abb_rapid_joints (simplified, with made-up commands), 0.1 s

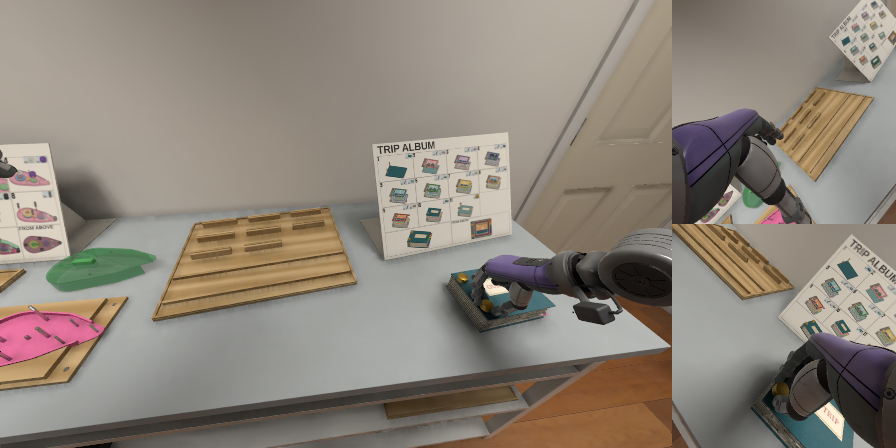R joints 90 70 -66 114 75 -54 6, 501 -232 62, 0 -1 -100, 80 60 -1, 13, tips 14 34 123, 23 62 125, 6 62 124, -10 42 56. L joints 98 118 -22 125 116 -86 21, 290 380 362, 0 0 -100, -100 0 0, 96, tips 15 12 123, 21 -106 124, 4 -106 125, -13 -107 122. Torso joints 377. Base. Head 9 36. Camera 188 14 451, 79 13 -59, 16 -99 0
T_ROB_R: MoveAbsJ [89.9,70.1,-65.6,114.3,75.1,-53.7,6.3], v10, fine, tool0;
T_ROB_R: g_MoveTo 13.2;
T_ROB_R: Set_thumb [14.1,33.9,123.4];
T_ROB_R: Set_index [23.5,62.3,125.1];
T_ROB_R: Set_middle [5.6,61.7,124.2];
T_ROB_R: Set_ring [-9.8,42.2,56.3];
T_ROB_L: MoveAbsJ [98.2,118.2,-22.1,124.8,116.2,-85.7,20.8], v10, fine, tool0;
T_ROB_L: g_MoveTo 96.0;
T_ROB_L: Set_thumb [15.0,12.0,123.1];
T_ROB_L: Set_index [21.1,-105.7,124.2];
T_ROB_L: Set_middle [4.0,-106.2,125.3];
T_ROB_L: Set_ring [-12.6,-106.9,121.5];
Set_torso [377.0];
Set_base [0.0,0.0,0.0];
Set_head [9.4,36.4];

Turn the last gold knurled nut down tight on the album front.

T_ROB_R: MoveAbsJ [88.3,69.0,-65.0,121.4,55.4,-61.4,39.5], v300, fine, tool0;
T_ROB_R: g_MoveTo 0.0;
T_ROB_R: Set_thumb [17.1,49.8,117.9];
T_ROB_R: Set_index [21.7,51.1,121.5];
T_ROB_R: Set_middle [5.4,54.3,121.1];
T_ROB_R: Set_ring [-9.8,42.4,55.9];
Set_head [9.3,36.4];
